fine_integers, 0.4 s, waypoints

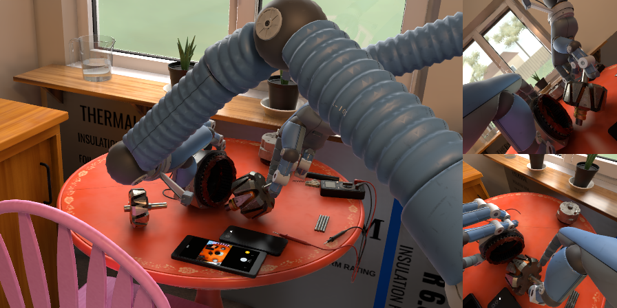R 763 194 79, -20 47 -86, 87 -31 -38, 38, tips 28 31 197, 26 119 199, 11 72 101, -18 69 90. L 864 340 86, 51 -37 -78, -47 64 -61, 127, tips 27 -3 198, 37 -163 200, 7 -150 199, -22 -151 194. Camera -305 768 671, 84 -37 -39, -38 -92 5
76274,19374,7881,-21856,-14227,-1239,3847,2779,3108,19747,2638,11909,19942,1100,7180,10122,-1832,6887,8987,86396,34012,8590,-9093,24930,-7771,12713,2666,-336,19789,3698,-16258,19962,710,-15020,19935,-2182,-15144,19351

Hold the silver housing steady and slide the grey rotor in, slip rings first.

74434,20708,7909,-22853,-10157,-1067,0,2842,5891,19255,3072,8568,19397,1103,7182,10113,-1832,6882,8999,86368,34028,8583,-9098,24925,-7772,11214,2691,-712,19824,3700,-16114,20002,717,-14863,19940,-2176,-15171,19348
